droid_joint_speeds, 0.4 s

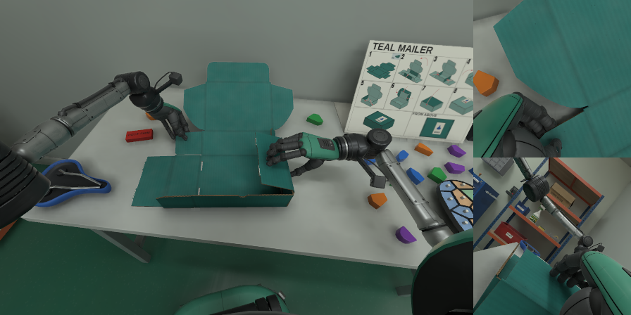R joints 0 37 9 101 115 -80 -82, 404 -216 89, 15 64 -75, 14 74 66, 76, tips 15 1 125, 21 93 126, 4 92 126, -13 92 122, -27 93 108. L joints 78 11 -75 41 85 -66 21, 621 33 36, -48 -27 -84, -88 23 42, 0, tips 17 -45 120, 21 -59 125, 4 -56 123, -13 -57 121, -28 -59 110. Torso joints 242. Base. Head -13 44. Camera 134 -19 508, 61 -16 -78, -22 -97 3

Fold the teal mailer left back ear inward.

[0.01, 0.00, 0.04, -0.03, 0.06, -0.05, -0.02, 0.16, 0.000, -0.006, 0.000, 0.000, 0.002, 0.000, 0.002, 0.008, -0.001, 0.000, 0.007, 0.000, 0.000, 0.003, 0.000, -0.14, 0.55, -0.08, 0.90, -0.05, 0.46, 0.51, 1.00, -0.001, 0.000, 0.003, -0.001, 0.014, -0.006, 0.001, 0.008, -0.003, 0.000, 0.004, 0.000, 0.000, 0.006, 0.000, 0.000, 0.000, 0.000, 0.000, 0.00, 0.00]
